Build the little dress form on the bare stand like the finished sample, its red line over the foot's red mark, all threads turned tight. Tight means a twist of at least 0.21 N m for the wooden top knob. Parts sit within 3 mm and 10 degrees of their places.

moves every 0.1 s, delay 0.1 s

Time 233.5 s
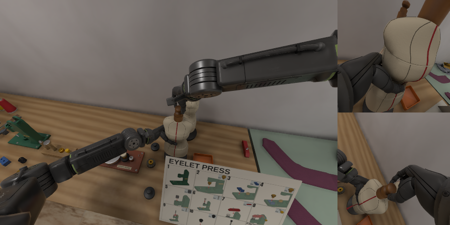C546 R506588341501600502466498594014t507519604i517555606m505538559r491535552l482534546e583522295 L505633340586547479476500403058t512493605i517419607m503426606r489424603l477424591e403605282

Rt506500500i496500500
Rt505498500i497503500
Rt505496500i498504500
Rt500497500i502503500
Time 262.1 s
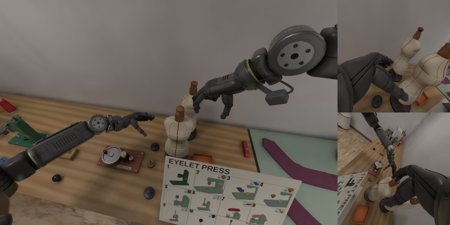C546 R525570319500600500408500538057t513505605i520575605m506574605r492534555l482532550e609520270 L475622348586547478476500403081t513510603i517411604m503410605r489410602l477413586e387592276

hold
hold
hold
hold
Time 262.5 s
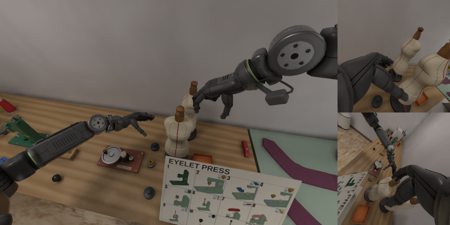C546 R525570319500600500408500538057t513505605i520575605m506574605r492534555l482532550e609520270 L475622348586547478476500403081t513510603i517411604m503410605r489410602l477413586e387592276

hold
hold
hold
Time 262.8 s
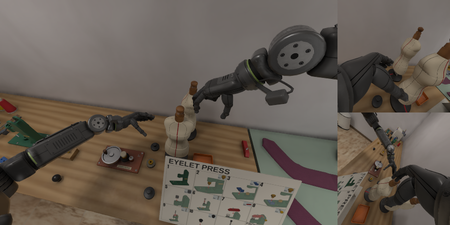C546 R525570319500600500408500538057t513505605i520575605m506574605r492534555l482532550e609520270 L475622348586547478476500403081t513510603i517411604m503410605r489410602l477413586e387592276

hold
hold
hold
hold
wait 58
done
